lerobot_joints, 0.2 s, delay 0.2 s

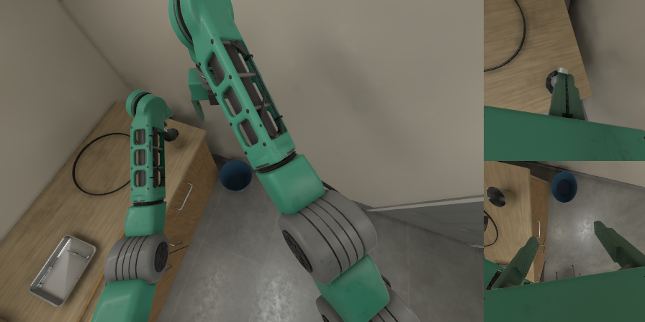R joints -26 42 59 12 119 149 145, 560 32 1161, 0 0 -100, 0 -100 0, 104. L joints -1 16 40 49 9 -94 63, 681 306 989, 44 31 -84, 58 -82 0, 1. Torso joints 359. Base. Camera 256 -5 1555, 36 -3 -93, -8 -100 0
{"right_j1.pos": -25.5, "right_j2.pos": 42.2, "right_j3.pos": 59.2, "right_j4.pos": 11.6, "right_j5.pos": 119.1, "right_j6.pos": 148.8, "right_j7.pos": 144.7, "right_grip.pos": 100, "left_j1.pos": -0.5, "left_j2.pos": 16.3, "left_j3.pos": 40.2, "left_j4.pos": 49.0, "left_j5.pos": 9.2, "left_j6.pos": -93.8, "left_j7.pos": 63.2, "left_grip.pos": 1, "t1.pos": 358.6, "forward.pos": 0.0, "left.pos": 0.0, "turn_left.pos": 0.0}

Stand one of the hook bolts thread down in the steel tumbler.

{"right_j1.pos": -25.5, "right_j2.pos": 42.2, "right_j3.pos": 59.2, "right_j4.pos": 11.6, "right_j5.pos": 119.1, "right_j6.pos": 148.8, "right_j7.pos": 144.7, "right_grip.pos": 100, "left_j1.pos": -0.5, "left_j2.pos": 17.5, "left_j3.pos": 37.5, "left_j4.pos": 47.0, "left_j5.pos": 7.2, "left_j6.pos": -89.5, "left_j7.pos": 62.7, "left_grip.pos": 0, "t1.pos": 358.5, "forward.pos": 0.1, "left.pos": 0.0, "turn_left.pos": 0.0}
